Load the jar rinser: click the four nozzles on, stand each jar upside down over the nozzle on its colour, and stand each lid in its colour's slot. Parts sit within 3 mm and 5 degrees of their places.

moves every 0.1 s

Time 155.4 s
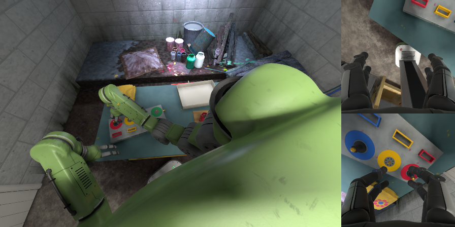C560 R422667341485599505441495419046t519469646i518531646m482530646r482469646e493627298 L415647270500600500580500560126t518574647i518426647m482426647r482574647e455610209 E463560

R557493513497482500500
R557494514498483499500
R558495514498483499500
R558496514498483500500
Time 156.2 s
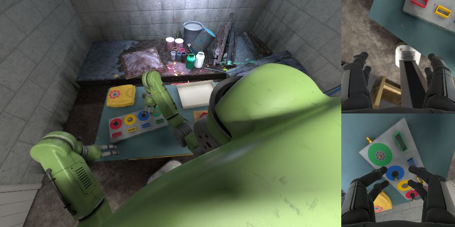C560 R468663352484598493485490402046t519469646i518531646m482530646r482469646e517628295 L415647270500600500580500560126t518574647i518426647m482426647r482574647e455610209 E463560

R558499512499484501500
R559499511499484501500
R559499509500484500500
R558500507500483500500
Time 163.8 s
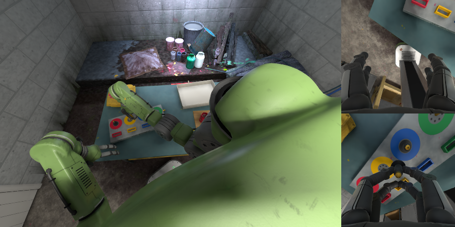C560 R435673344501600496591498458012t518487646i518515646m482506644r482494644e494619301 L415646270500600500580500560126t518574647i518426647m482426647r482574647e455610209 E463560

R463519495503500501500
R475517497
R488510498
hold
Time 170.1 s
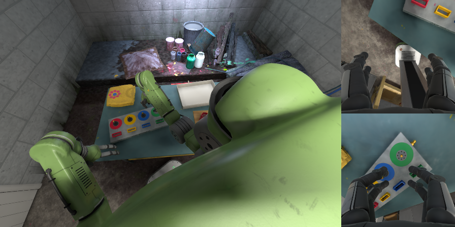C560 R468665359498600501591502458046t519469646i518531646m482531646r482469646e514620297 L415646270500600500580500560126t518574647i518426647m482426647r482574647e455610209 E463560

R559500511
R559500511
R559500510
R559500510
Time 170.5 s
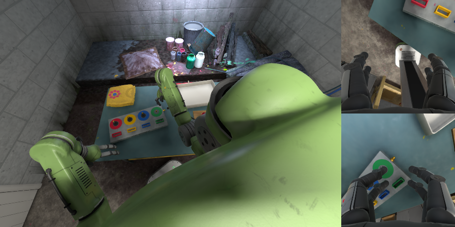C560 R492665363498600501591502458046t519469646i518531646m482531646r482469646e522620293 L415646270500600500580500560126t518574647i518426647m482426647r482574647e455610209 E463560

R559500510
R559500509
R559500509
R559501509
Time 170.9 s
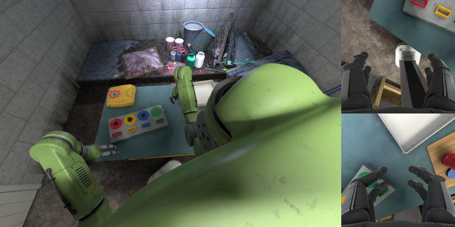C560 R513665367498600501591502458046t519469646i518531646m482531646r482469646e528619292 L415646270500600500580500560126t518574647i518426647m482426647r482574647e454610209 E463560

R559500509
R558500508499500499500
R558500508
R559500507
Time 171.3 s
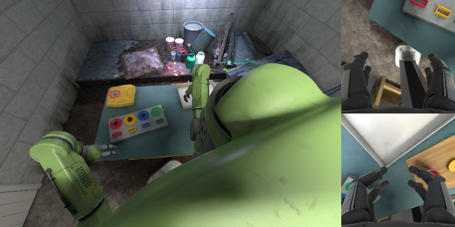C560 R539665371498600500591502458046t519469646i518531646m482531646r482469646e533617296 L415646270500600500580500560126t518574647i518426647m482426647r482574647e454610209 E463560

R559500507
R558500507501500498500
R558500506
R558500505
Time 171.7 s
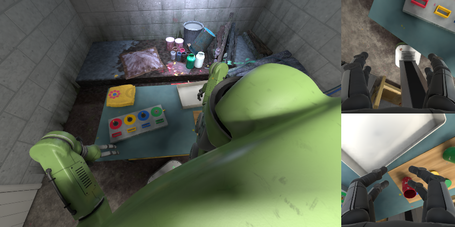C560 R564666374499600500591501458046t519469646i518531646m482531646r482469646e540615302 L415646270500600500580500560126t518574647i518426647m482426647r482574647e454610209 E463560

R558501504
R558502504
R558502502
R557503500
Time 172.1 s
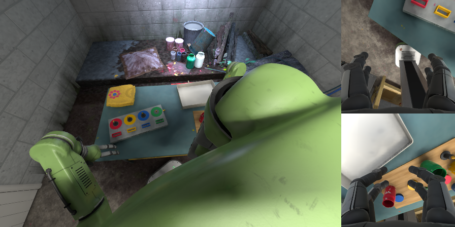C560 R588667376499600500591501458046t519469646i518531646m482531646r482469646e550612309 L415646270500600500580500560126t518574647i518426647m482426647r482574647e454610209 E463560

R558505498
R557508496
R556511492
R553515487
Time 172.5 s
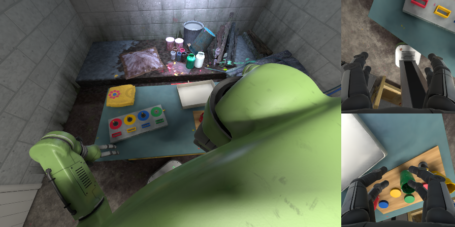C560 R611670375499600500591501458046t519469646i518531646m482531646r482469646e563608314 L415646270500600500580500560126t518574647i518426647m482426647r482574647e454610209 E463560

R550519483
R543521481
R534520482
R522515487
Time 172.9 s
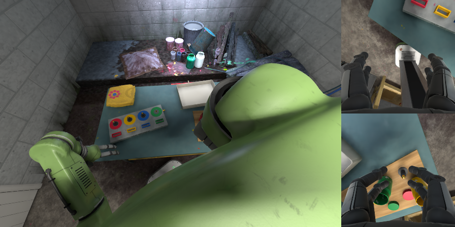C560 R629678368499600500591501458046t519469646i518531646m482531646r482469646e574607315 L415646270500600500580500560126t518574647i518426647m482426647r482574647e454610209 E463560

R509507494
R501501498500500499500
hold
hold
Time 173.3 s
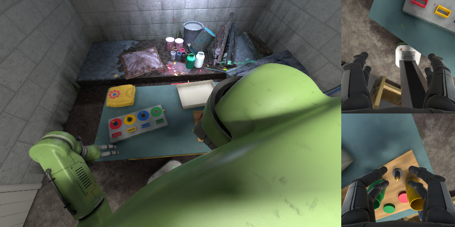C560 R632681366500600500591500458046t519469646i518531646m482531646r482469646e575607315 L415646270500600500580500560126t518574647i518426647m482426647r482574647e454610209 E463560

hold
hold
R499499500
hold
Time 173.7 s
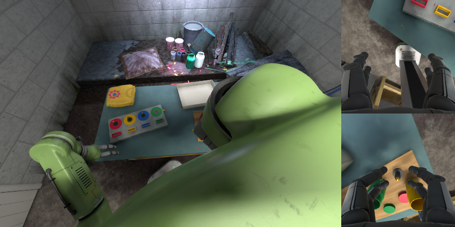C560 R632681366500600500591500458046t519469646i518531646m482531646r482469646e575607315 L415646270500600500580500560126t518574647i518426647m482426647r482574647e454610209 E463560

hold
hold
R497513497t500505500i500495500m500495500r500505500
R496526496t500511500i500489500m500489500r500511500
R497530497t500511500i500489500m500488500r500512500
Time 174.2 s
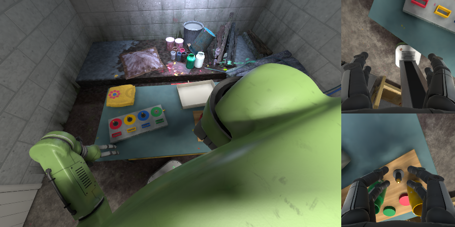C560 R631684366500600500591500458040t519472646i518529646m482528646r482472646e575609315 L415646270500600500580500560126t518574647i518426647m482426647r482574647e454610209 E463560

R500523499t500511500i500489500m500488500r500512500
R499515499t500505500i500495500m500495500r500505500
R499507499t500506498i500490497m500491497r500509497
Rt500501500i500499500m500498500r500502500
